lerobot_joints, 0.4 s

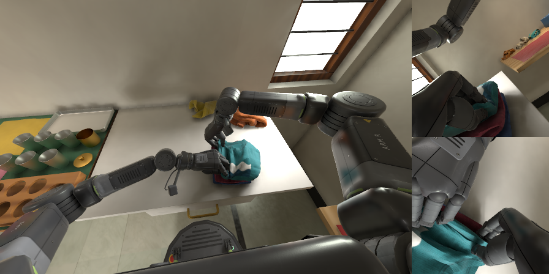R joints 88 36 -95 100 88 -73 -16, 434 -127 890, -8 -43 -90, 16 89 -44, 2, tips 16 37 125, 22 55 126, 3 54 126, -12 48 122, -27 49 109. L joints 48 30 -74 110 99 -30 -50, 307 -114 889, -5 -61 -79, 7 79 -61, 0, tips 12 -38 124, 22 -52 126, 1 -52 127, -13 -48 122, -28 -49 109. Torso joints 292. Base. Head -8 48. Camera 90 -11 1377, 63 -9 -77, -14 -99 1
{"right_j1.pos": 88.2, "right_j2.pos": 36.0, "right_j3.pos": -95.0, "right_j4.pos": 99.9, "right_j5.pos": 88.3, "right_j6.pos": -72.6, "right_j7.pos": -16.2, "right_grip.pos": 2, "right_thumb_x.pos": 15.6, "right_thumb_y.pos": 37.3, "right_thumb_z.pos": 124.8, "right_index_x.pos": 21.6, "right_index_y.pos": 54.9, "right_index_z.pos": 126.3, "right_middle_x.pos": 2.8, "right_middle_y.pos": 53.9, "right_middle_z.pos": 125.8, "right_ring_x.pos": -12.5, "right_ring_y.pos": 48.4, "right_ring_z.pos": 122.3, "right_little_x.pos": -27.2, "right_little_y.pos": 49.0, "right_little_z.pos": 109.4, "left_j1.pos": 47.5, "left_j2.pos": 30.0, "left_j3.pos": -73.6, "left_j4.pos": 110.0, "left_j5.pos": 99.3, "left_j6.pos": -29.6, "left_j7.pos": -49.9, "left_grip.pos": 0, "left_thumb_x.pos": 12.4, "left_thumb_y.pos": -37.8, "left_thumb_z.pos": 123.9, "left_index_x.pos": 21.6, "left_index_y.pos": -51.5, "left_index_z.pos": 126.0, "left_middle_x.pos": 1.2, "left_middle_y.pos": -52.2, "left_middle_z.pos": 127.0, "left_ring_x.pos": -12.8, "left_ring_y.pos": -47.8, "left_ring_z.pos": 121.7, "left_little_x.pos": -27.9, "left_little_y.pos": -49.1, "left_little_z.pos": 109.2, "t1.pos": 291.6, "forward.pos": 0.0, "left.pos": 0.0, "turn_left.pos": 0.0, "pan.pos": -8.0, "tilt.pos": 48.0}

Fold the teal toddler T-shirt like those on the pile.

{"right_j1.pos": 87.3, "right_j2.pos": 35.8, "right_j3.pos": -94.0, "right_j4.pos": 99.8, "right_j5.pos": 88.4, "right_j6.pos": -70.8, "right_j7.pos": -16.3, "right_grip.pos": 0, "right_thumb_x.pos": 21.7, "right_thumb_y.pos": 81.7, "right_thumb_z.pos": 98.4, "right_index_x.pos": 18.7, "right_index_y.pos": 29.3, "right_index_z.pos": 113.5, "right_middle_x.pos": 4.9, "right_middle_y.pos": 40.7, "right_middle_z.pos": 118.7, "right_ring_x.pos": -12.2, "right_ring_y.pos": 47.6, "right_ring_z.pos": 122.0, "right_little_x.pos": -28.0, "right_little_y.pos": 49.6, "right_little_z.pos": 109.4, "left_j1.pos": 50.4, "left_j2.pos": 31.1, "left_j3.pos": -75.6, "left_j4.pos": 111.7, "left_j5.pos": 95.0, "left_j6.pos": -30.1, "left_j7.pos": -43.7, "left_grip.pos": 0, "left_thumb_x.pos": 21.0, "left_thumb_y.pos": -80.9, "left_thumb_z.pos": 98.4, "left_index_x.pos": 18.3, "left_index_y.pos": -24.1, "left_index_z.pos": 111.9, "left_middle_x.pos": 5.5, "left_middle_y.pos": -36.9, "left_middle_z.pos": 118.3, "left_ring_x.pos": -12.6, "left_ring_y.pos": -47.0, "left_ring_z.pos": 121.3, "left_little_x.pos": -27.9, "left_little_y.pos": -49.1, "left_little_z.pos": 109.1, "t1.pos": 291.5, "forward.pos": 0.0, "left.pos": 0.0, "turn_left.pos": 0.0, "pan.pos": -8.1, "tilt.pos": 48.0}
